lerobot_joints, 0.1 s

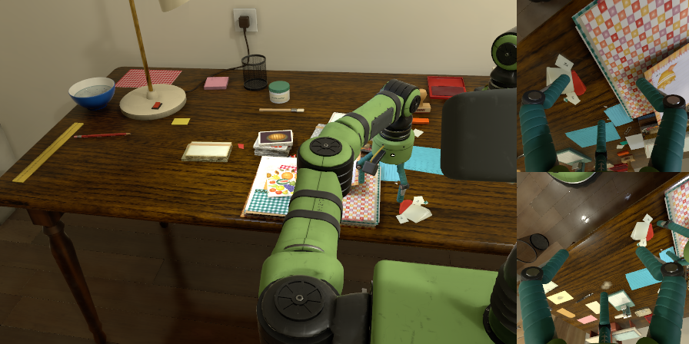R joints 103 16 -83 66 -82 105 -128, 545 -73 936, 0 0 -100, 0 100 0, 102. L joints 92 6 -92 38 89 -87 31, 641 104 796, 7 3 -100, 0 100 3, 102. Torso joints 558. Camera -275 153 1490, 78 21 -58, 21 -97 -7
{"right_j1.pos": 103.4, "right_j2.pos": 15.6, "right_j3.pos": -82.7, "right_j4.pos": 66.2, "right_j5.pos": -82.3, "right_j6.pos": 105.1, "right_j7.pos": -127.5, "right_grip.pos": 100, "left_j1.pos": 91.6, "left_j2.pos": 6.4, "left_j3.pos": -92.1, "left_j4.pos": 37.7, "left_j5.pos": 89.1, "left_j6.pos": -87.5, "left_j7.pos": 31.1, "left_grip.pos": 100, "t1.pos": 558.0}

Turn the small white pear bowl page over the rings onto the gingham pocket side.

{"right_j1.pos": 103.4, "right_j2.pos": 15.6, "right_j3.pos": -82.7, "right_j4.pos": 66.2, "right_j5.pos": -82.3, "right_j6.pos": 105.0, "right_j7.pos": -127.6, "right_grip.pos": 100, "left_j1.pos": 93.7, "left_j2.pos": 4.8, "left_j3.pos": -93.8, "left_j4.pos": 36.2, "left_j5.pos": 87.2, "left_j6.pos": -90.8, "left_j7.pos": 30.7, "left_grip.pos": 100, "t1.pos": 558.0}
